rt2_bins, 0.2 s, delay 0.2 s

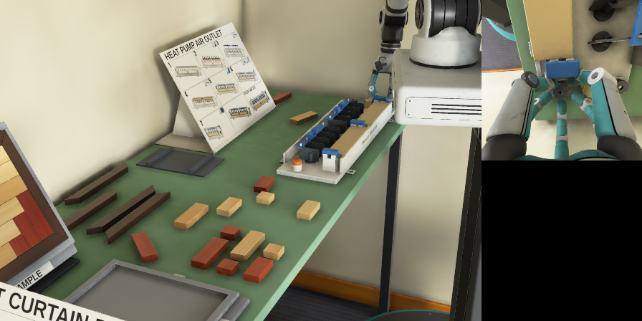R 165 -508 39, 4 13 -99, 29 -95 -12, 34, tips 0 -23 145, 29 -10 144, 15 21 146, -15 22 147, -25 -8 147. Base. Camera 221 1479 688, 18 -90 -40, -98 -19 -3

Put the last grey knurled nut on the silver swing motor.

0 128 128 131 128 128 128 199 128 128 128 125 129 127 128 128 128 128 128 128 128 128 128 128 128 128
